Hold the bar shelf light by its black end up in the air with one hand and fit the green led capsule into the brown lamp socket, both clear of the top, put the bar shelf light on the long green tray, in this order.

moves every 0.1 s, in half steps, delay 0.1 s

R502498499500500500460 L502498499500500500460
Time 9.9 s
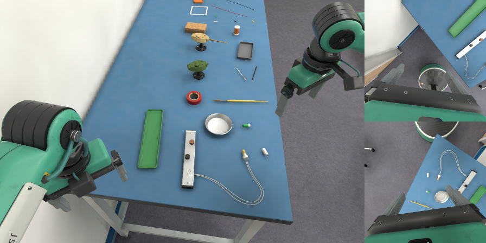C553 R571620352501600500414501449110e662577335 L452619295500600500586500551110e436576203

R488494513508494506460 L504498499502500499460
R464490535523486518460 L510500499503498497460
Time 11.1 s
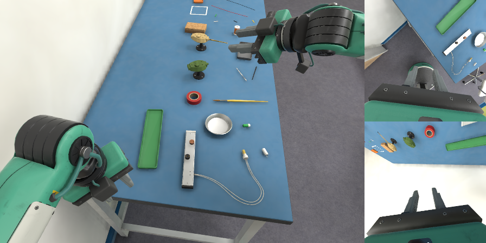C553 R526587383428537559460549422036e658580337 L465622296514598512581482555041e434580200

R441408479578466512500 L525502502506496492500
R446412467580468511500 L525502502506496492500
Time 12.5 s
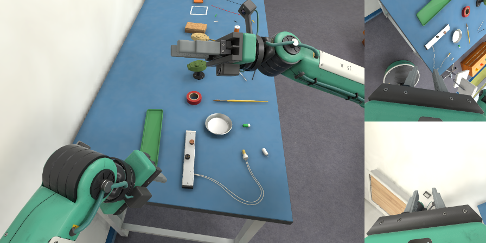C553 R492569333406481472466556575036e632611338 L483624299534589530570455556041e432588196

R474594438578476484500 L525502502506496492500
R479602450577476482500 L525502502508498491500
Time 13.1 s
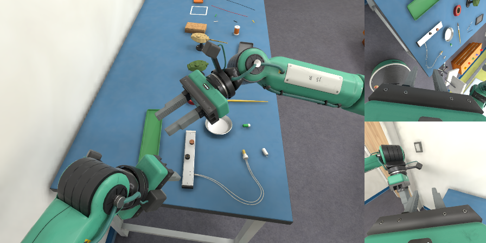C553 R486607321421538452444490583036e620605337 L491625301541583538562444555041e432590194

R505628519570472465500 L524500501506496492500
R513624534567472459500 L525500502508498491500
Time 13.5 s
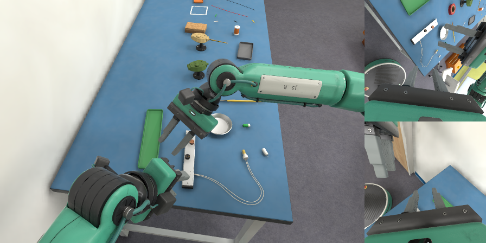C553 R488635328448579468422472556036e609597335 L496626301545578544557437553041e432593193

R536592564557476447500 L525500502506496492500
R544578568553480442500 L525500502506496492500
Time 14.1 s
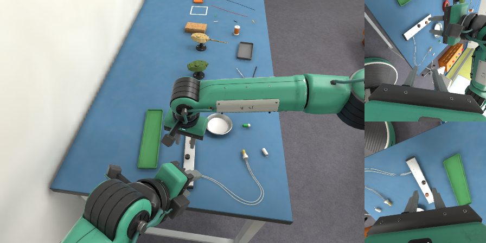C553 R498659347501600508405499530036e590590327 L503627302550571550550430551041e432596193

R505514503
L504498499502500499500
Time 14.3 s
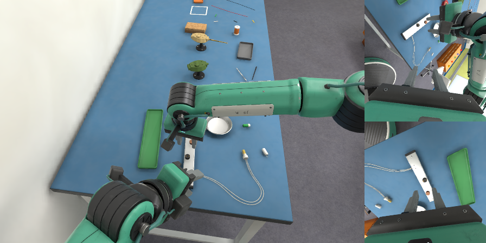C553 R499661348503600509404500529036e588590327 L503627303549571551550429550041e432596193

R503500497
hold
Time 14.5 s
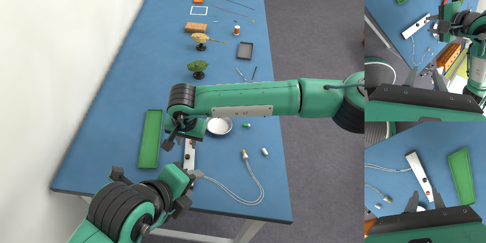C553 R499661348503600509404500530036e588590327 L503627303550570551549429550041e432596193

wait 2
L504498499
R504496499 L506496498
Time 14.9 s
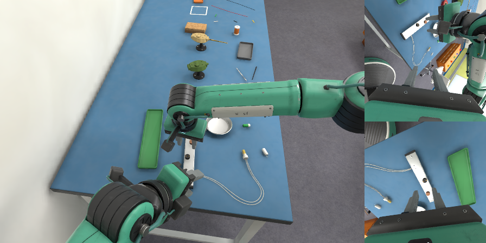C553 R499661348503600509404500530036e589590327 L503627303550570551549429550041e432596193

R506496498
L504496499
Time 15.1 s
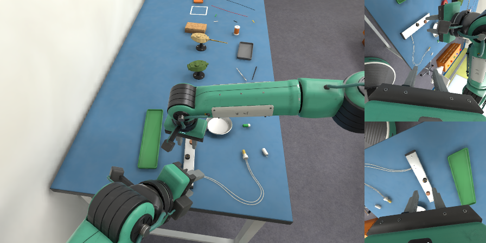C553 R499661348503600509404500530036e589590327 L504627302550570551549429550041e432596193

hold
hold
R502520499e488510495
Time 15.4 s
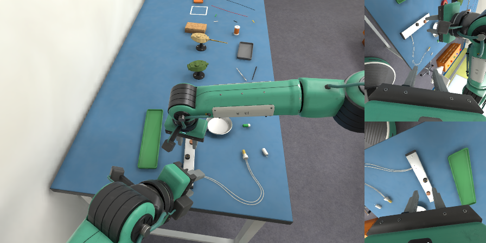C553 R499661348503600509404500530036e589590327 L504627302550570551549429550041e432596193

R500546497
R500560497500498500500
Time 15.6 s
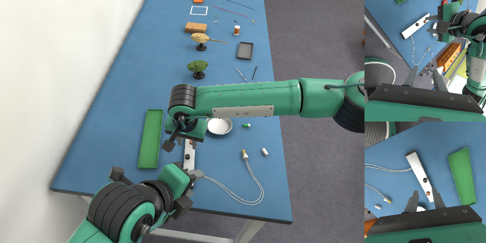C553 R499663348503600509404500530036e589591327 L504627302550570551549429550041e432596193

R502564499
R504554499
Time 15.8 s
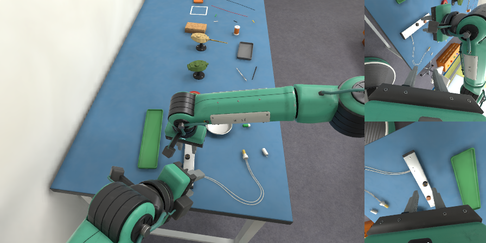C553 R499670347503600509404500529036e587594326 L504627302550570551549429550041e432596193

R503536500
R502522499
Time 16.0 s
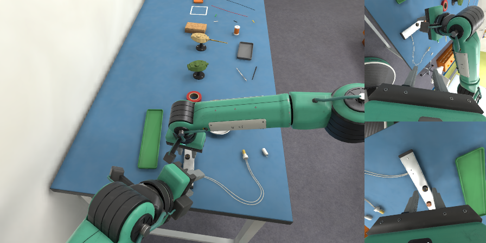C553 R499677347503600509404500529036e586599325 L504627303550570551549429550041e432596193

R503510497
hold
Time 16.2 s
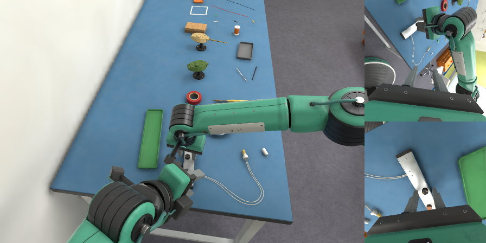C553 R499679347503600509404500529036e586600325 L504627302550570551549429550041e432596193

R503500500
hold
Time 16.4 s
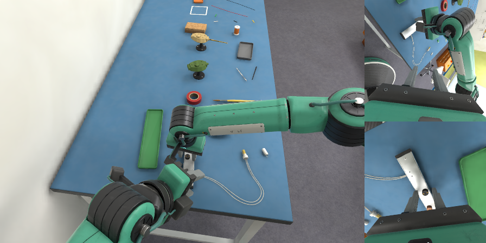C553 R499680347503600509404500529036e586600325 L504627302550570551549429550041e432596193

hold
hold
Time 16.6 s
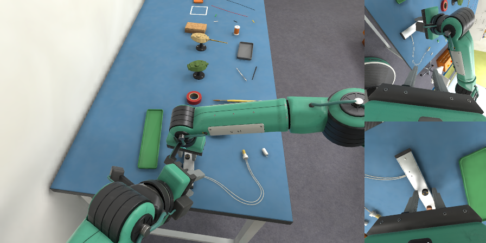C553 R499680347503600509404500529036e586600325 L504627302550570551549429550041e432596193

R503498497500500500464
hold
hold
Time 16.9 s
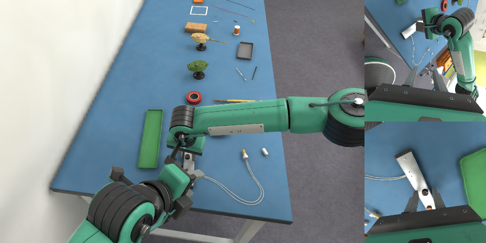C553 R499680347503600509404500529019e586600325 L504627302550570551549429550041e432596193

hold
hold
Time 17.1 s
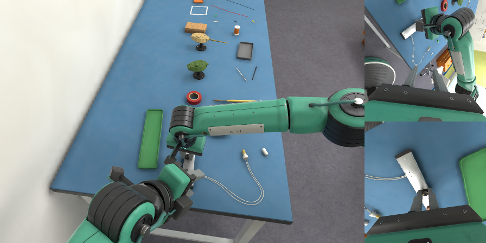C553 R499680347503600509404500529016e586600325 L504627302550570551549429550041e432596193

hold
R504484499 L506498500
R504462499500502500500 L507498502503500497500
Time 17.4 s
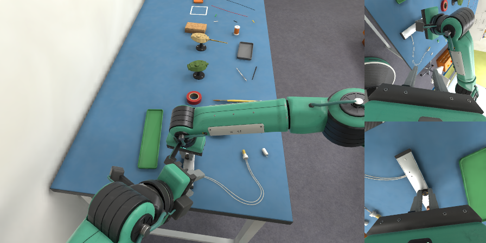C553 R499679347503600509404500529016e587600325 L504627303550570551549429550041e432596193

R510440494496508501500 L508500504506500495500
R520424486490516503500 L508500504509500492500
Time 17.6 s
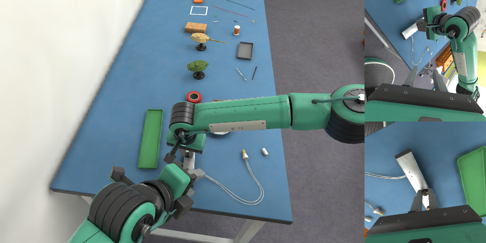C553 R499673347503600508405501531016e588596326 L504627303551568552548427548041e432597193

R531418481483524504500 L511498507509500489500
R540420477478532505500 L511500507509500489500
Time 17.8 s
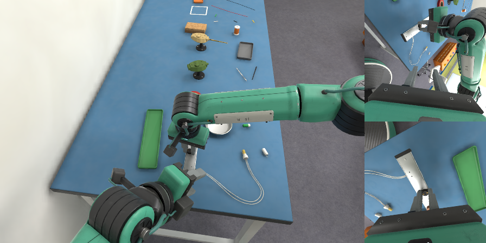C553 R502664345502600502408501540016e593592329 L505627304554564555545423546041e432599192

R549426472475538508500 L509500508511500491500
R555432469474540509500 L511500507511500491500
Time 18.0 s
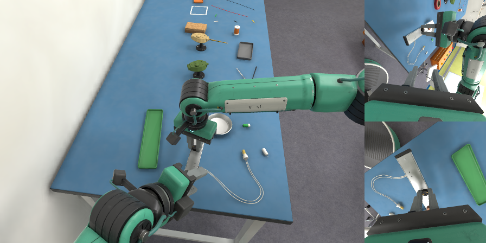C553 R506658343500600495413502549016e596590331 L506627305556561557543421543041e432600191

R563444466475540511500 L511500507511500491500
R568454463476540512500e600492526 L511500507509500489500
